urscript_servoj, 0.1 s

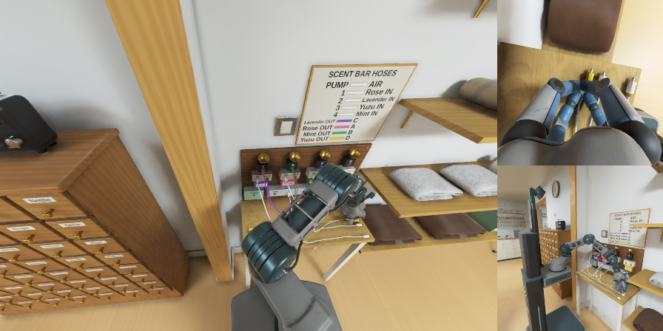R joints -28 88 60 75 9 23 151, 451 -435 27, 6 -39 -92, -80 53 -28, 12, tips 0 -11 159, 11 0 159, 0 20 157, -11 0 159. Torso joints 550. Base. Camera 23 154 810, 75 -8 -66, -11 -99 0
servoj([-0.4935, 1.5347, 1.0400, 1.3164, 0.1547, 0.4005, 2.6341])
rq_move(236)
set_thumb([0.000, -0.011, 0.159])
set_index([0.011, 0.000, 0.159])
set_middle([0.000, 0.020, 0.157])
set_ring([-0.011, 0.000, 0.159])
set_torso([0.550])
set_base([0.000, 0.000, 0.0000])

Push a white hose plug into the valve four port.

servoj([-0.4910, 1.5335, 1.0443, 1.3151, 0.1523, 0.4001, 2.6351])
rq_move(255)
set_thumb([0.000, -0.003, 0.157])
set_index([0.002, 0.000, 0.157])
set_ring([-0.003, 0.000, 0.157])
set_base([0.000, 0.000, 0.0001])
